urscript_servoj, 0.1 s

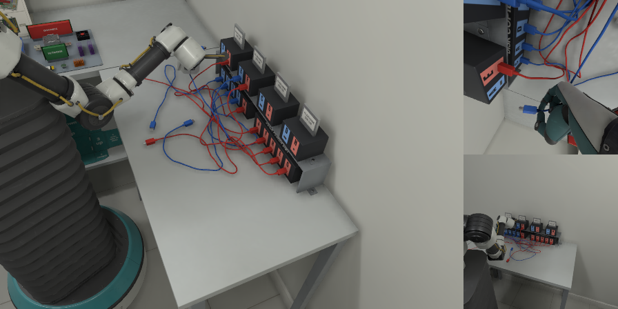R joints 26 0 85 39 -77 135, 623 -90 146, 64 76 -3, -6 2 -100, 0, tips 16 37 106, 19 52 108, 7 45 63, -10 43 56, -22 42 51. Torso joints 452. Base. Camera -85 -905 825, 51 43 -75, 69 -72 6
servoj([0.4594, -0.0015, 1.4880, 0.6856, -1.3506, 2.3572])
rq_move(255)
set_thumb([0.016, 0.037, 0.106])
set_index([0.019, 0.052, 0.108])
set_middle([0.007, 0.045, 0.063])
set_ring([-0.010, 0.043, 0.056])
set_little([-0.022, 0.042, 0.051])
set_torso([0.452])
set_base([0.000, 0.000, 0.0000])

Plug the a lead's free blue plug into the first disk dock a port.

servoj([0.4399, -0.0138, 1.4971, 0.6292, -1.2847, 2.4282])
set_thumb([0.018, 0.041, 0.104])
set_index([0.020, 0.047, 0.105])
set_middle([0.007, 0.044, 0.063])
set_ring([-0.011, 0.043, 0.055])
